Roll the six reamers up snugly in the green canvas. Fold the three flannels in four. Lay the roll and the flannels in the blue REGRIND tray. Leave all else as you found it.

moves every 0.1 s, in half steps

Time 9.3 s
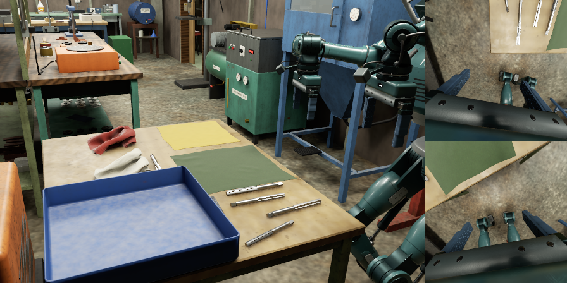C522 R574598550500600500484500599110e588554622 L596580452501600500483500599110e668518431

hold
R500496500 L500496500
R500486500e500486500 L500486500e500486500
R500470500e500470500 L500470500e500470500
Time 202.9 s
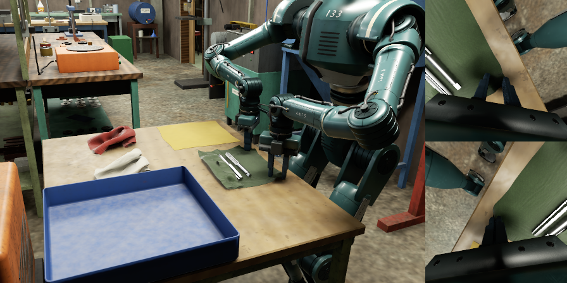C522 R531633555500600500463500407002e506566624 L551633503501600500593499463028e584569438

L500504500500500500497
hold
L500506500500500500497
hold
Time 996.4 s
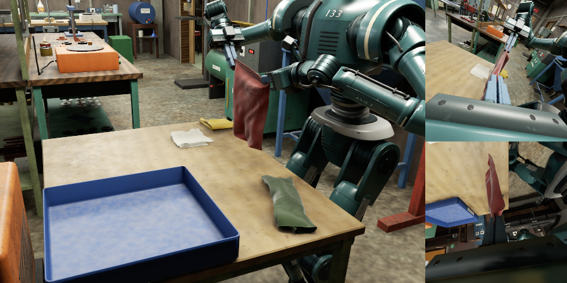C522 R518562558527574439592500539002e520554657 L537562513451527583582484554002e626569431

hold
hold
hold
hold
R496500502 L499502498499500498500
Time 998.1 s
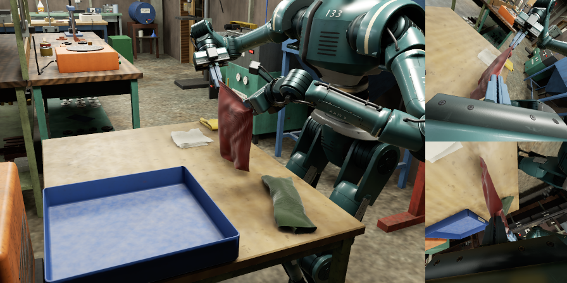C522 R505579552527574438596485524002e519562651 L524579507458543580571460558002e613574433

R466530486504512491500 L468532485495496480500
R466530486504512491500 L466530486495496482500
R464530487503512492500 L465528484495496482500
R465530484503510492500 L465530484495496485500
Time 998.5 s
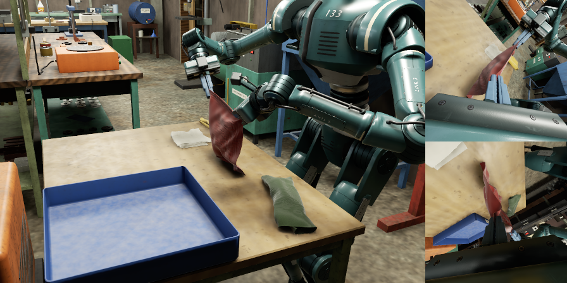C522 R498585548527574438596478515002e517565646 L517585504462550578563453561002e606575435

R463528485503510492500 L465530484495494485500
R464528487505510493500 L465530484495494485500
R464528487505510493500 L465528484496494484500
R463528485503510492500 L466528486496496484500
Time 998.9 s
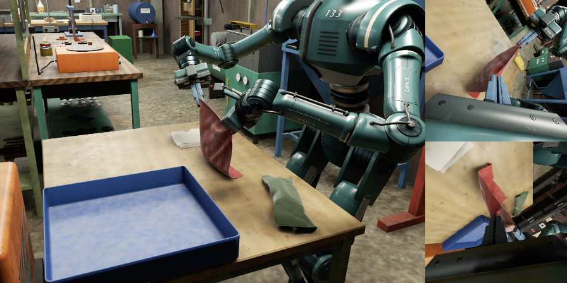C522 R490591545527574439596472508002e514568640 L510591500465556575555447565002e598575437

R463530485503512492500 L465528484495496485500
R463528485503512492500 L463530485495494485500
R464526487504510494500 L463528485496492487500
R463526485504508494500 L463526485494492487500
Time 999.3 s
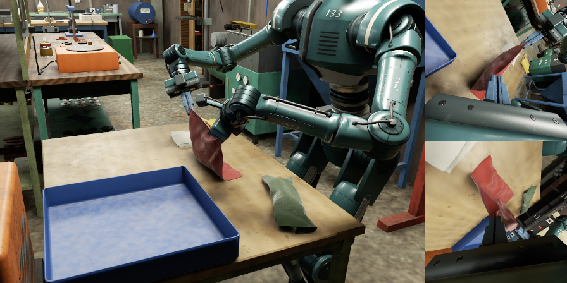C522 R484597542527574438594466500002e512571634 L503597497469561572548444568002e590575440

R462526483504510494500 L464526482494492487500
R461526484503510492500 L462526483495492489500
R462524486503510492500 L462526483496492488500
R463524485504508494500 L463524485495492489500
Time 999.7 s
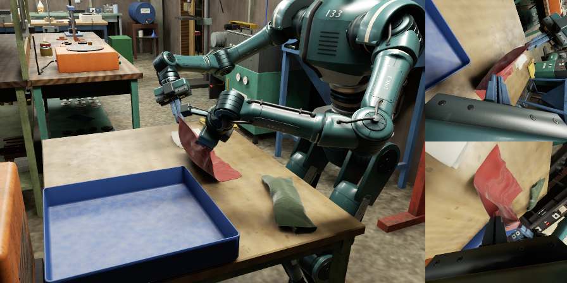C522 R475603538527574438591460493002e510572627 L494603493471567568537442573002e583574443

R466522486504508496500 L466524486495492489500
R470518490503508496500 L473520487496494491500
R479514493503506496500 L479514490497496495500
R486508494501504497500 L488508495498498496500
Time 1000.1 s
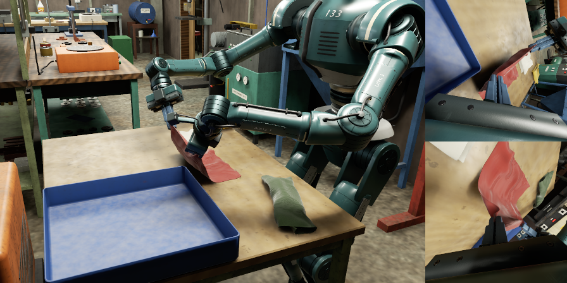C522 R469607535527574438590457487002e508572621 L488607491472570565530442576002e577573446

R492504497 L494504496
hold
hold
hold
L502500499498500501500
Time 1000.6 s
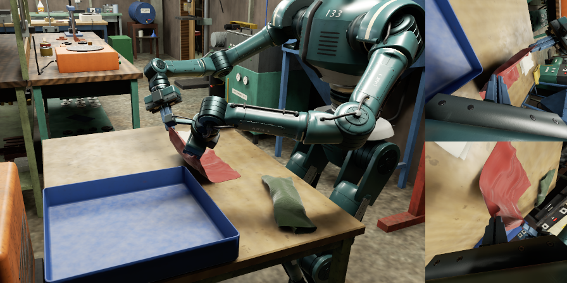C522 R468608535526574438589457487002e508572620 L487608490472571565530442576002e576573447

R501500502499498503500 L503500501497502504500
R504500504497494508500 L505500502496508509500
R507498505496492513500 L509500504495514516500
R510498506495490516500 L513500507493518521500
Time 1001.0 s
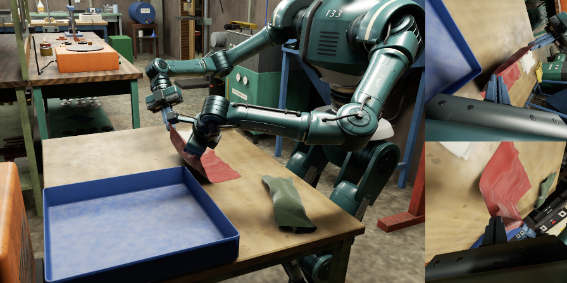C522 R468608535525574438591460490002e509573622 L487608491471571564536445576002e577573446

R513498509494488519500 L515500508492522524500
R513498509493486521500 L516498505491524527500
R512498510493484521500 L516498505491524527500
R513498509493484521500 L515500508491522527500
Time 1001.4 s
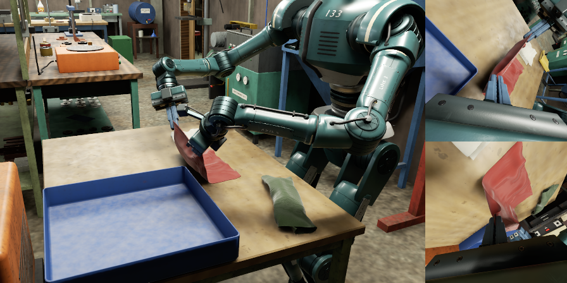C522 R471607537520575437597476502002e511573627 L491608493469569565559461570002e582575445

R513500509493486521500 L515500508491522527500
R513502509493486521500e513498529 L517502507489524528500
R513502509496488522500 L517502507488526526500
R513504509496490524500 L517506507488526524500
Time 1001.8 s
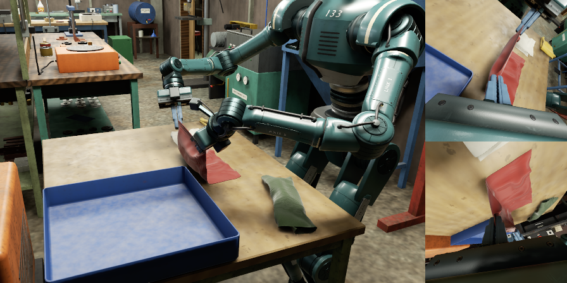C522 R474608539514575435599493512002e513573632 L494608495466568566577479561002e586577444

R513506509496490524500 L518508509487526522500e512496492
R513506509498490523500 L518508509485526523500
R513508509499492525500 L517506507485526523500
R515508508499492525500 L517508507484524521500
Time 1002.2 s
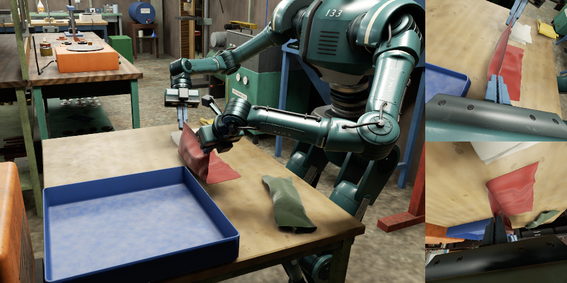C522 R477609541504576435597511519002e517573638 L498609497467569565589500546002e588577442

R515508508498492523500 L517508507484524521500
R516508510498492523500 L518508509485526523500
R514510511499492525500 L518510509487526522500
R516512510500492527500 L521512510487526522500
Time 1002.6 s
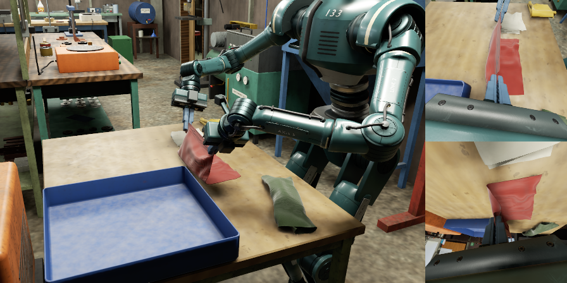C522 R480611543494575434593529525002e521573644 L502611499468571563594519527002e590577441

R516516510503492528500 L521516510484526521500
R519520511504492530500 L522520509484526521500
R520522512505494529500 L523522511486528521500
R521524512505494529500 L523522511486528521500
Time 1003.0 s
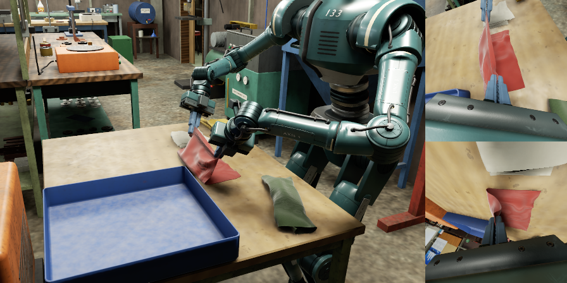C522 R484615545482574435583547531002e525573648 L507615501469572561593536505002e593578441

R521524510506494530500 L523524511486526521500
R521526510506494530500 L526526512485526519500
R521526510506494530500 L526526512485524519500
R521528510509496531500 L524528512485522519500
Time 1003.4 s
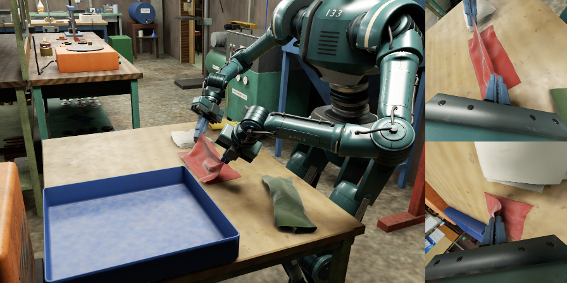C522 R489620547469571438569562537002e531575652 L512621503469575559586548483002e596579440

R521530510511498530500 L524532512486520516500
R516528510511500526500 L522528509489516514500
R513522507510500520500 L519522506492512511500
R506514504506500513500 L512514505495508507500
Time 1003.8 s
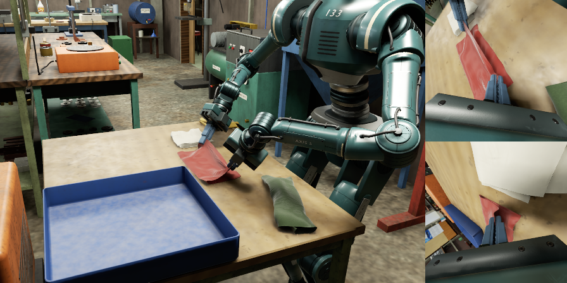C522 R492626549456569442556571542002e538581652 L517627505469576556578555469002e600580440

R503506501504498507500 L504508504
R501504502 L503504501498502501500
hold
R500500500 L500500500
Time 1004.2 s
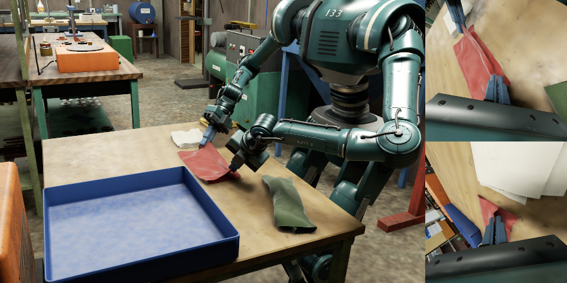C522 R493627549454568443553572544002e539581652 L517628506469577556576555466002e600580441

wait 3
R500502500
R500504500 L500502500
R503508501 L498506501
R503508501e498500501 L498510501502500499500
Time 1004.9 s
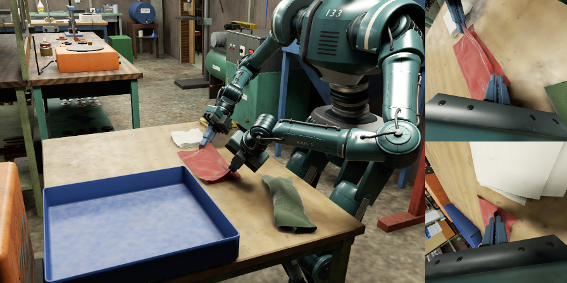C522 R493627549454568443553572544002e539582652 L517628506469577556576555466002e600581441

R502508499e497500499 L500508500
R500504500 L500504500
hold
hold
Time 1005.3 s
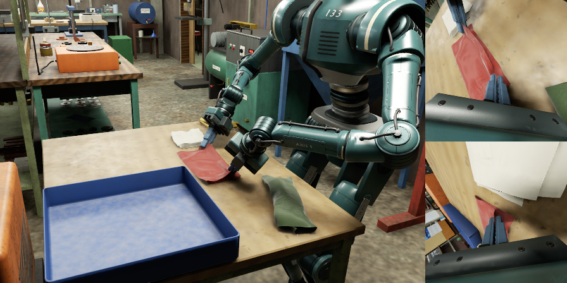C522 R493629549454568443553572544002e539582652 L517629506469577556576555467002e600581441

hold
hold
R500500500500502500515 L500500500500500500515
hold
hold
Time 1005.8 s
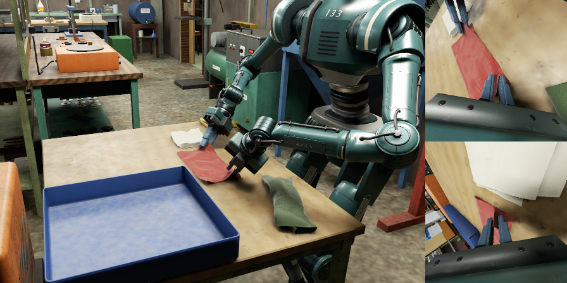C522 R493629549454568443553572544016e539582652 L517629506469577556576555467016e600581441

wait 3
R500500500
hold
R500498500 L500498500
L502498499
R498496501 L502498499
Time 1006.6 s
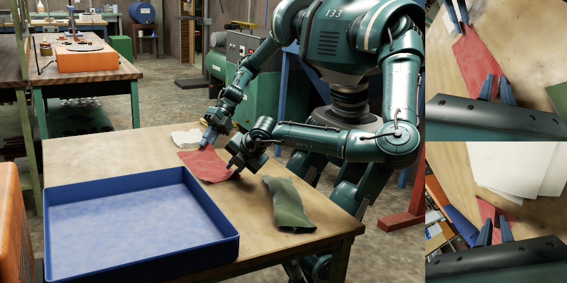C522 R493628549454568443554572544017e539582652 L517629506469577556576555467017e600581441

R498496501 L502498499
R503494505 L504496494
R510494511 L507492487
R515494517 L512488479
